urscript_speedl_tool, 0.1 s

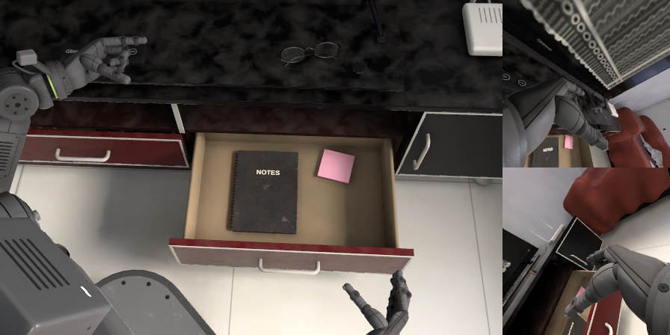R 178 916 235, -29 7 96, 93 24 26, 81, tips 13 -10 103, 18 89 104, 3 90 105, -11 90 102, -24 88 86. L -225 717 569, 99 0 -15, -15 -19 -97, 61, tips 13 11 103, 13 -89 104, 5 -37 63, -9 -33 58, -18 -32 51. Camera 1287, -3 89 45, 100 4 0

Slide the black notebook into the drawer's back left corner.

speedl(in_tool([-0.028, 0.012, 0.006, 0.00, 0.00, 0.00]), a=5) # right
rq_move(0) # right
set_thumb([0.000, 0.000, 0.000]) # right
set_index([0.000, 0.000, 0.000]) # right
set_middle([0.000, 0.000, 0.000]) # right
set_ring([0.000, 0.000, 0.000]) # right
set_little([0.000, 0.000, 0.000]) # right
speedl(in_tool([-0.030, -0.012, 0.007, 0.00, 0.00, 0.00]), a=5) # left
rq_move(63) # left
set_thumb([0.000, 0.000, 0.000]) # left
set_index([0.000, 0.000, 0.000]) # left
set_middle([0.000, 0.000, 0.000]) # left
set_ring([0.000, 0.000, 0.000]) # left
set_little([0.000, 0.000, 0.000]) # left
